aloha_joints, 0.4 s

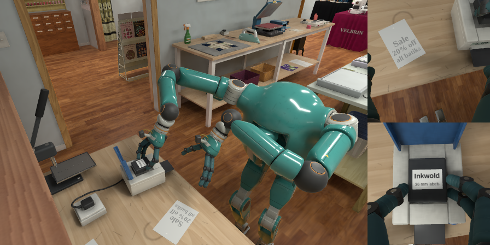R joints 113 83 -88 110 -108 70 -17, 590 -315 980, 51 -15 -85, -26 -96 1, 55, tips 0 -38 146, 12 33 146, -12 34 146. L joints 107 27 -60 103 -126 91 -22, 520 -116 1020, 58 -26 -78, -42 -91 -1, 126, tips 0 90 136, 12 -88 138, -12 -88 138. Torso joints 425. Camera 1009 296 1648, -61 -57 -55, -68 73 0
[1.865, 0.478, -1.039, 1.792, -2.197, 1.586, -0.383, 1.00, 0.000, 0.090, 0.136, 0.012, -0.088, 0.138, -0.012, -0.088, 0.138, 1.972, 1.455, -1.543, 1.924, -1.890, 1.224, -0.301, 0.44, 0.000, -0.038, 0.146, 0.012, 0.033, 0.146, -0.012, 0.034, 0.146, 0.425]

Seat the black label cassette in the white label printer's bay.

[1.865, 0.478, -1.039, 1.793, -2.198, 1.586, -0.383, 1.00, 0.000, 0.090, 0.136, 0.012, -0.088, 0.138, -0.012, -0.088, 0.138, 1.970, 1.455, -1.541, 1.924, -1.890, 1.225, -0.300, 0.46, 0.000, -0.041, 0.146, 0.012, 0.036, 0.146, -0.012, 0.036, 0.146, 0.425]
